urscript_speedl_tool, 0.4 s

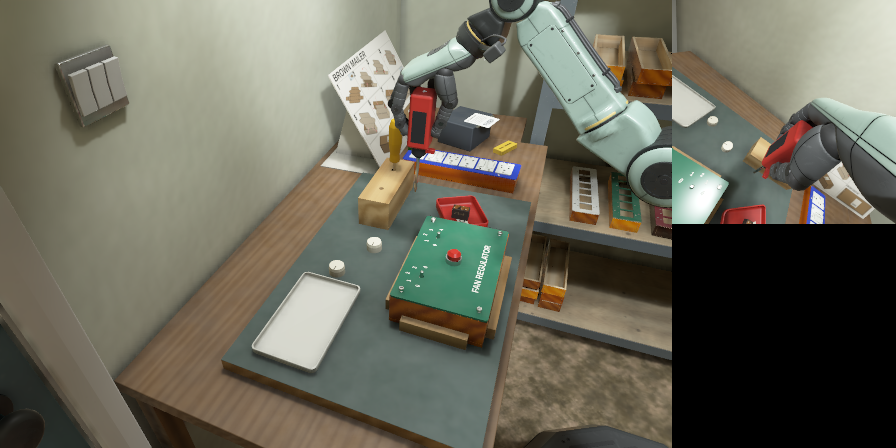R 138 381 804, -4 100 2, -92 -5 38, 35, tips 19 29 148, 29 82 150, 7 82 149, -13 50 69. Base. Camera 649, -3 60 80, 100 6 0

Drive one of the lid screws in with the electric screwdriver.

speedl(in_tool([0.092, -0.228, -0.009, 0.04, -0.01, 0.07]), a=5)
rq_move(211)
set_thumb([0.000, 0.000, 0.000])
set_index([0.000, 0.000, 0.000])
set_middle([0.000, 0.000, 0.000])
set_ring([0.000, 0.002, -0.003])
set_base([0.000, 0.000, 0.000])
